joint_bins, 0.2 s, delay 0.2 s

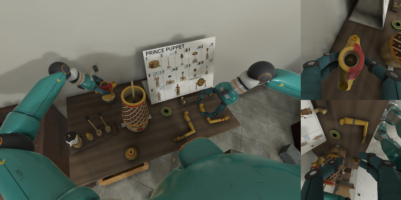R joints 50 67 -33 130 -87 70 47, 357 -117 195, 3 57 -82, -95 -25 -21, 35, tips 0 -26 145, 12 25 147, -12 26 147. L joints 60 64 -45 72 -77 65 -142, 592 298 125, 26 -51 -82, -89 -45 0, 53, tips 0 38 145, 12 -31 147, -12 -34 147. Torso joints 470. Base. Camera 87 169 709, 55 -13 -82, -18 -98 3

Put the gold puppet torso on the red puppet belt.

128 128 128 128 128 128 128 70 128 128 128 128 128 128 128 128 128 129 130 129 130 129 130 130 69 128 122 126 128 134 126 128 132 126 128 128 128 128
